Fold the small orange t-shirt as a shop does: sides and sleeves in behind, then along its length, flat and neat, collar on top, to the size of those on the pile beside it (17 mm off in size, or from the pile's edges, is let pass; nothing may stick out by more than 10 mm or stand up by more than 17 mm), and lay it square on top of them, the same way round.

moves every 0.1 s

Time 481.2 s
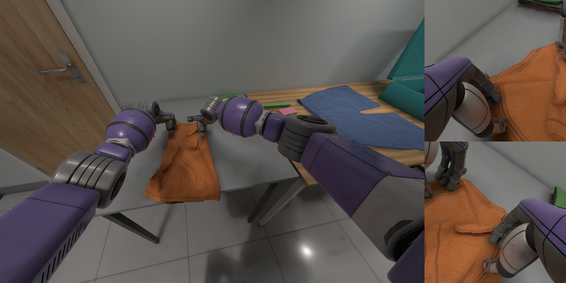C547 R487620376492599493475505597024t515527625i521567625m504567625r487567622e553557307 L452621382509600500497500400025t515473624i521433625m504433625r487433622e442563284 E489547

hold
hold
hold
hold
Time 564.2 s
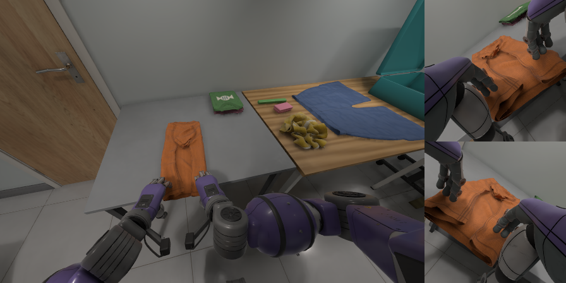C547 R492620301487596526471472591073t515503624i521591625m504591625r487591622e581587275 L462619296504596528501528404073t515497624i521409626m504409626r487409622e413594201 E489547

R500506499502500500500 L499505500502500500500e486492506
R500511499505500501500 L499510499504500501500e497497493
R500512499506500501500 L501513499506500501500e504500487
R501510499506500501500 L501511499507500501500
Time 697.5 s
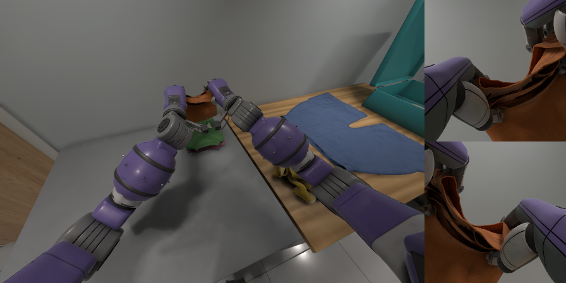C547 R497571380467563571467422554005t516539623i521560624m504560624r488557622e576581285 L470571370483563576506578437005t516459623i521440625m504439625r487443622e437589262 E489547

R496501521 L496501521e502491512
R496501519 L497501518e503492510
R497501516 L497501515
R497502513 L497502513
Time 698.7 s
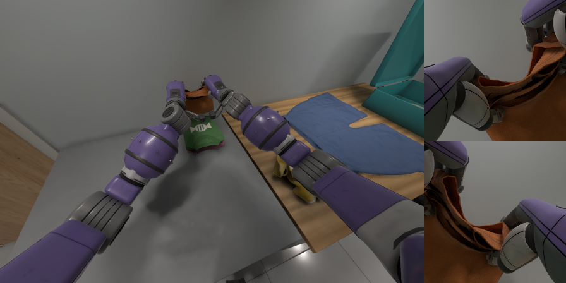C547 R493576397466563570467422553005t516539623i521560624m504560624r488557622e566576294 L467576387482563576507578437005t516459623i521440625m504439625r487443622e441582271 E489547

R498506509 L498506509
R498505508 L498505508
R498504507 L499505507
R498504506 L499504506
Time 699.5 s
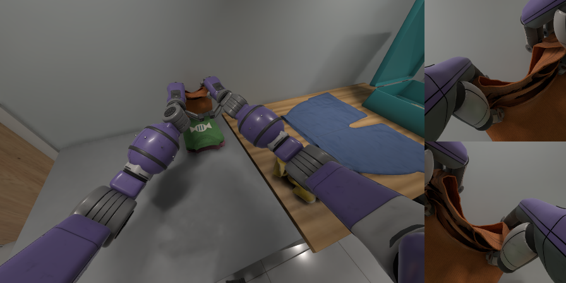C547 R492579403465563570466422553005t516539623i521560624m504560624r488557622e561574297 L465579392482563576507578437005t516459623i521440625m504439625r487443622e444580273 E489547

R500500500
hold
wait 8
R500500499
R500501499 L500501500
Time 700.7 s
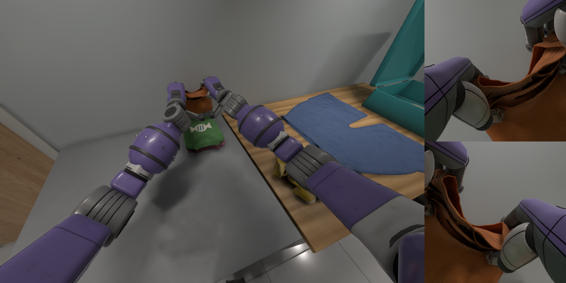C547 R492579402465563570466422553005t516539623i521560624m504560624r488557622e561574297 L465579393481563576508578437005t516459623i521440625m504439625r487443622e444580273 E489547

R501502500 L501502499
R500504500 L501504499
R500505499 L501505499
R500505498 L500505499
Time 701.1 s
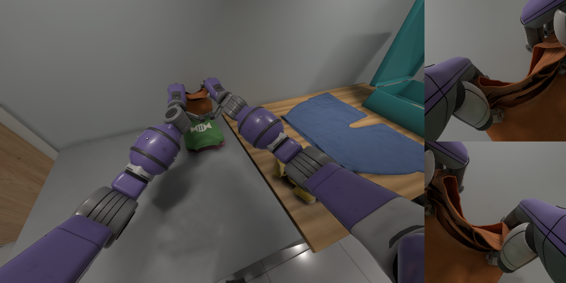C547 R492581402465563570466422553005t516539623i521560624m504560624r488557622e561575296 L465581392481563576508578438005t516459623i521440625m504439625r487443622e444581273 E489547

R500505498 L500505498
R500505498 L500505498
R501505499 L501505499e497501499
R501504499 L501505499e497501499
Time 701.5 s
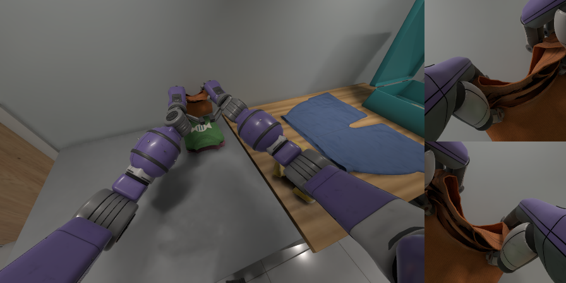C547 R492583402465563570466422553005t516539623i521560624m504560624r488557622e561576295 L466583392481563576508578438005t516459623i521440625m504439625r487443622e444581272 E489547

R501505498 L501505498e499502498
R501504497 L501504497
R501505495 L501504496
R502504495 L501504495
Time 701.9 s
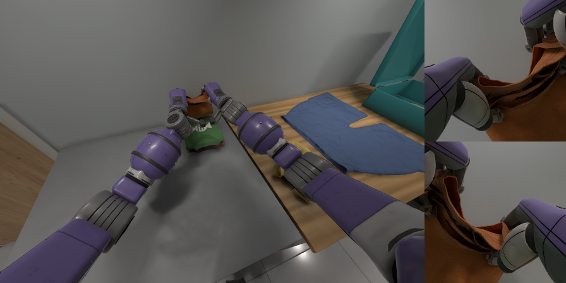C547 R492585400465563570466422553005t516539623i521560624m504560624r488557622e561578294 L466585390481563576508578437005t516459623i521440625m504439625r487443622e444582271 E489547

R503504495 L502504494
R503504494 L502504493
R502504493 L503505493
R502504493 L503504493
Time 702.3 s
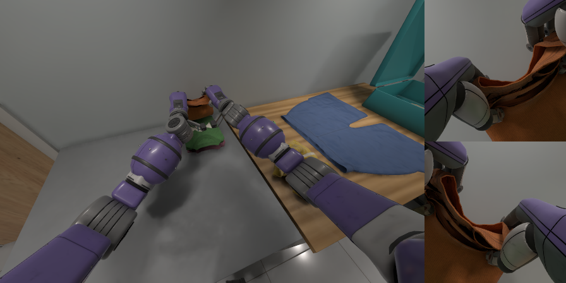C547 R494587398465563570466422553005t516539623i521560624m504560624r488557622e563580291 L467587388481563576508578438005t516459623i521440625m504439625r487443622e444585269 E489547

R503505492 L503504493
R503505492 L502505493
R503505493 L503505492
R503505493 L503505492
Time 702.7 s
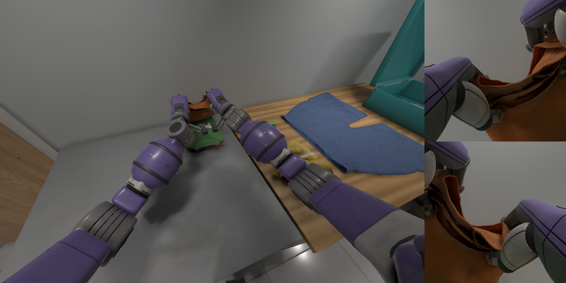C547 R494589395465563570466422553005t516539623i521560624m504560624r488557622e564583289 L468588385481563576508578438005t516459623i521440625m504439625r487443622e444587266 E489547

R503505493 L503505493
R503506493 L503505493
R502506493 L503507493
R502506492501500501500 L503507493501500500500
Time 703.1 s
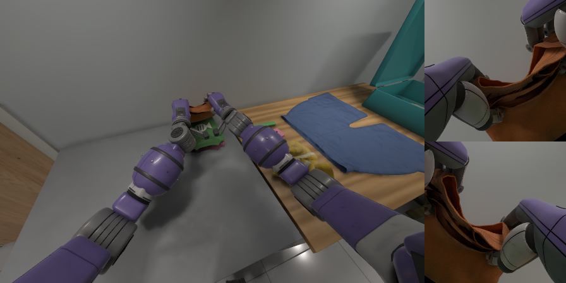C547 R496591391465563570466422553005t516539623i521560624m504560624r488557622e566585286 L469591381481563576508578437005t516459623i521440625m504439625r487443622e444589264 E489547

R503506492 L503506492
R503507492 L503506492
R503507492 L502506492
R503507492 L502507492
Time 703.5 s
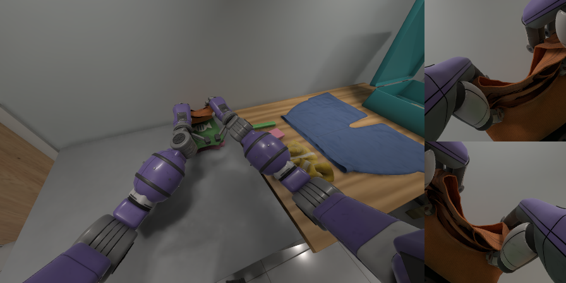C547 R497594388465562570467421552005t516539623i521560624m504560624r488557622e566588282 L471593378481562576508578438005t516459623i521440625m504439625r487443622e444592261 E489547

R502507493501500500500 L503508492
R503506493 L503507493501500501500
R502507493 L503507493
R503506494 L502506494
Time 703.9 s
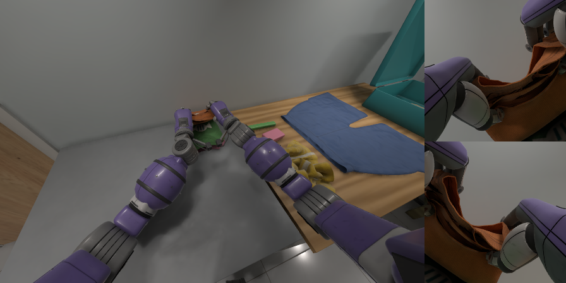C547 R498597385465561571467421551005t516539623i521560624m504560624r488557622e567591278 L472597375481561577507579439005t516459623i521440625m504439625r487443622e444594258 E489547

R502506493 L502506494
R502506493 L502506493e497502495
R502507493501500500500 L502507493501500500500
R503508493 L502507493
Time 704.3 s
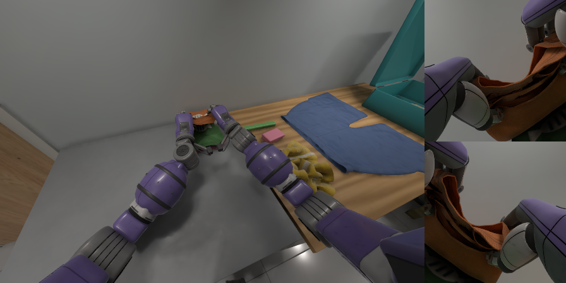C547 R499600382465561571467421551005t516539623i521560624m504560624r488557622e567593274 L473600372481561577507579439005t516459623i521440625m504439625r487443622e444595256 E489547

R503508493 L503508493
R502507493 L504508493
R502507493 L503507493
R502507494 L502506494
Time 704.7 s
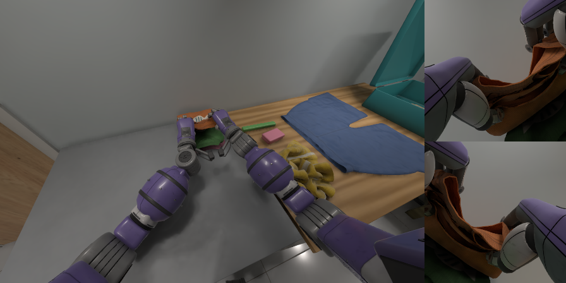C547 R500603379465560572467421551005t516539623i521560624m504560624r488557622e567595271 L474603369481560577507579440005t516459623i521440625m504439625r487443622e444597253 E489547

R502507495501500501500 L502507494501500500500
R502506495 L502506495
R502505495 L502505496
R502504496 L501504496
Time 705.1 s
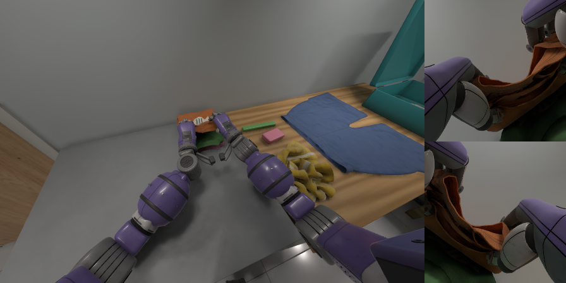C547 R501605376464559572467420550005t516539623i521560624m504560624r488557622e567597268 L475605367481560578507580440005t516459623i521440625m504439625r487443622e444598251 E489547

R501503497 L501503497
R500501499 L501502498
hold
R500501500
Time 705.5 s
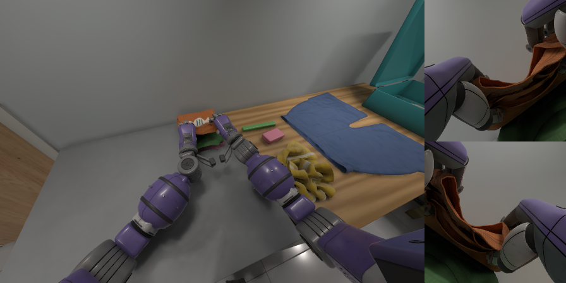C547 R501606376464559572467420550005t516539623i521560624m504560624r488557622e567598267 L475606366481560578507580440005t516459623i521440625m504439625r487443622e445598250 E489547

hold
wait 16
R501500499 L500501500
R501501498 L501502499
R502503497 L502503497
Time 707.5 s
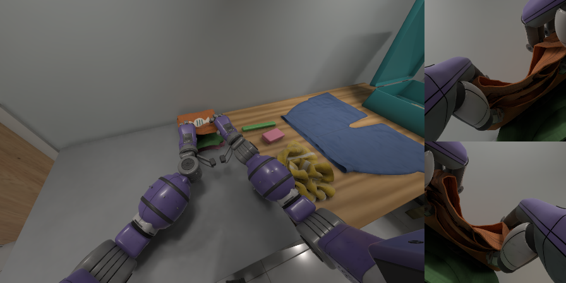C547 R502607375464559572467420550005t516539623i521560624m504560624r488557622e567598266 L475607365481560578507580440005t516459623i521440625m504439625r487443622e445598250 E489547

R502504497 L503503496
R502504497 L503503497
R502503497 L502503498
R502502498 L501503498
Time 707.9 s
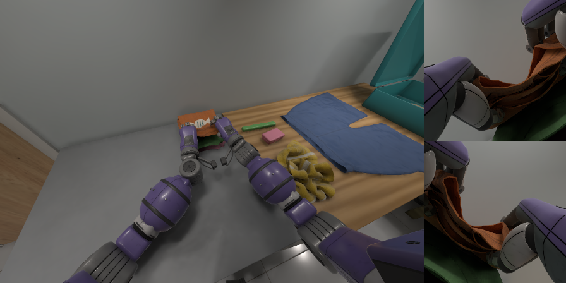C547 R503608374464559572467420550005t516539623i521560624m504560624r488557622e567598265 L476608364481560578507580440005t516459623i521440625m504439625r487443622e445599249 E489547

R502502498 L501503498
R502502498 L501503498
R501502499 L502502498
R501502499 L501502498
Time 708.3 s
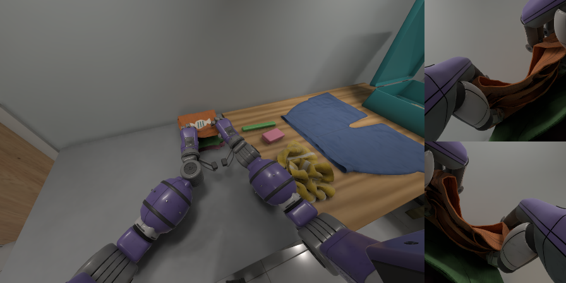C547 R503609373464559572467420550005t516539623i521560624m504560624r488557622e567599264 L477609363481560578507580440005t516459623i521440625m504439625r487443622e446599248 E489547

R501502499 L501501499
R501501499 L500501499
hold
R500500499
L500500500
hold
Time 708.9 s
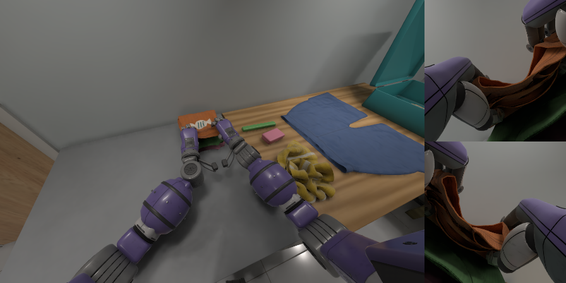C547 R504610373464559572467420550005t516539623i521560624m504560624r488557622e568599263 L477610363481560578507580440005t516460623i521440625m504439625r487443622e446599248 E489547

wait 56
R500501499 L501501499
R501501499
R501501498 L501501498
R501501498 L501501498
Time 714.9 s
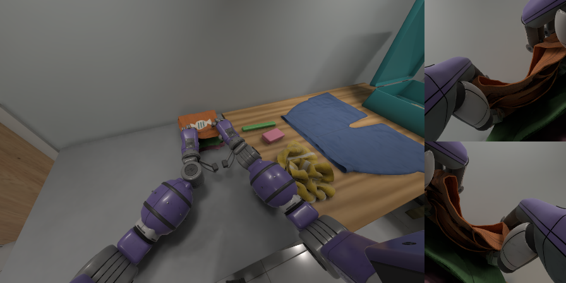C547 R504610372464559572467420550005t516539623i521560624m504560624r488557622e568599263 L477610363481560578507580440005t516460623i521440625m504439625r487443622e446600248 E489547

R501501498 L501501498
R501501499 L501501499
R501501499
hold
hold
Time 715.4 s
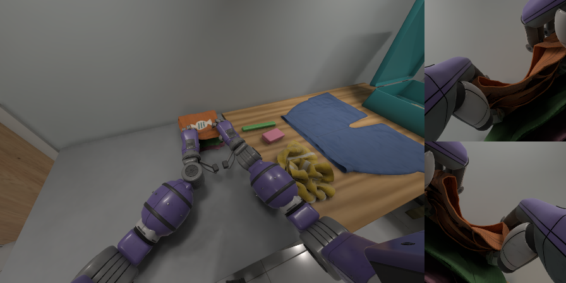C547 R504610372464559572467420550005t516539623i521560624m504560624r488557622e568599262 L478610362481560578507580440005t516460623i521440625m504439625r487443622e446600247 E489547

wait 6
Ri500496499m500498500 L500499500
R500499500t500502499i500498499m500499500r500501500 Lt500498499i500503499m500502499r500499500
R499497501t500496501i500501501m500502501r500505500 L501498501t500504501i500501500m500499500r500496500
R499496501t499491502i500503501m500503501r500507499 L501497502t500509501i500498500m500498500r500494500
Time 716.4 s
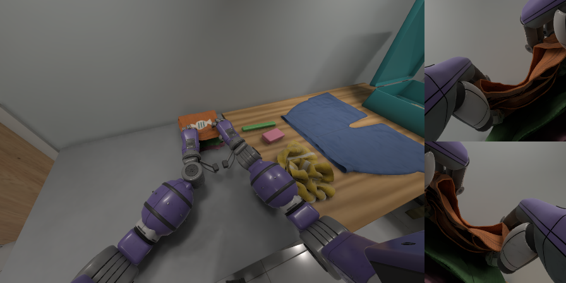C547 R504610372464559572467420550008t515538623i521560625m504560625r487558622e568599262 L478610362481560578507580440007t515461623i521439625m504439625r487442622e446600247 E489547

R499496501t499490502i500505501m500505501r500507499 L500496502t500511501i500495500m500495500r500492500
R499496501t500493501i500503500m500502500r500503500 L500496502t500508501i500497500m500498500r500496500
R498496500t500494500i500504500m500504500r500505500 L500496502t500507501i500495501m500496501r500495500
R499496500t500499500i500501500m500501500r500501500 L501496501t500503500i500497500
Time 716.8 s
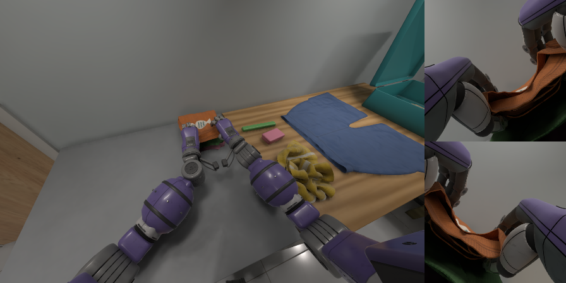C547 R503608372464559572467420550022t515528625i521565625m504565626r487565622e568599263 L478608363481560578507580440022t515472624i521435625m504435625r487435622e446599248 E489547

R500496500t500496500i500505500m500505500r500505500 L501497500t500504500i500495500m500495500r500495500
R500497500t500499500i500502500m500502500r500502500 L500497499t500501500i500499500m500498500r500498500
R500498499t500494500i500506500m500507500r500507500 L500498499t500505500i500494500m500494500r500494500
R500497498t500499500i500501500m500501500r500501500 L501498499t500502500i500498500m500498500r500498500
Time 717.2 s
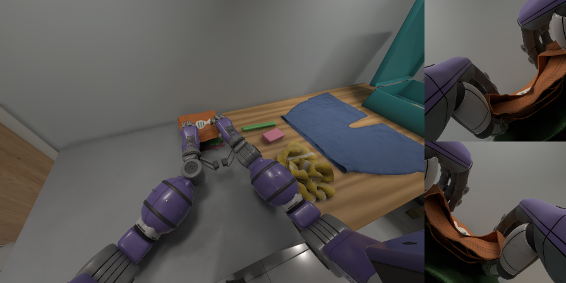C547 R503607372464559572467420550032t515524625i521570626m504571626r487571621e569599263 L478607363481560578507580440032t515477624i521429625m504429626r487429622e446599248 E489547

R500498498t500494500i500506500m500506500r500506500 L502498498t500506500i500494500m500494500r500494500
R500498498t500499500i500501500m500501500r500501500 L501498498t500502500i500498500m500498500r500498500
Rt500494500i500506500m500506500r500506500 Lt500505500i500495500m500495500r500495500
R500499499i500504500 L500499500
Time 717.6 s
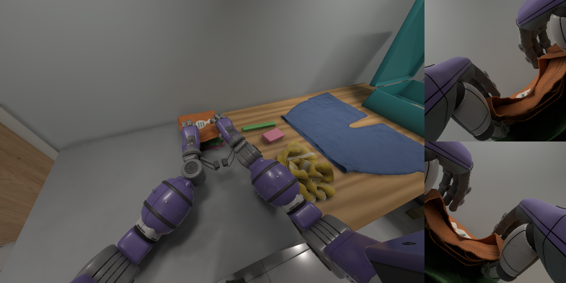C547 R503606371464559572467420550040t515519625i521575626m504575626r487576622e569599263 L478606362481560578507580440041t515481624i521425625m504425626r487424622e446600248 E489547

Rr500503500
hold
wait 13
L501500499
R501500499r500501500 L501500498t500501500
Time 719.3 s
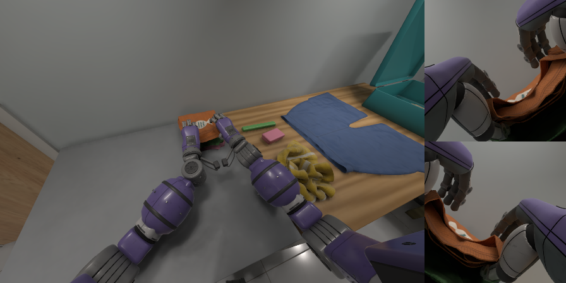C547 R503606371464559572467420550045t514517625i521577626m504577626r487577621e570599263 L479606362481560578507580440045t515483624i521423625m504423625r487423622e446600248 E489547

R501500498 L501500498
R501500497t501499500i500501500m500501500 L500500497t500501500i500499500m500499500r500499500
R502500496 L501500496
R502500495t500498500i500501500r500501500 L501500495t500501500i500499500m500499500r500499500e497500499
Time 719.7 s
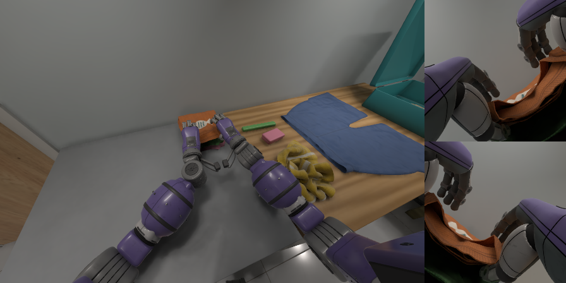C547 R504606370464559572467420550047t515516625i521578626m504578626r487578621e570599262 L479606361481560578507580440046t515484624i521422625m504422626r487422622e446600247 E489547

R502500495i500501500 L502500495i500499500r500499500
R502500495i500501500m500501500r500502500 L502500495499500500500t500502500i500498500m500499500r500498500
R503500494499500500500i500501500r500501500 L502500494i500499500
R503500493t500499500i500502500m500502500r500501500 L502500493t500502500i500499500m500498500
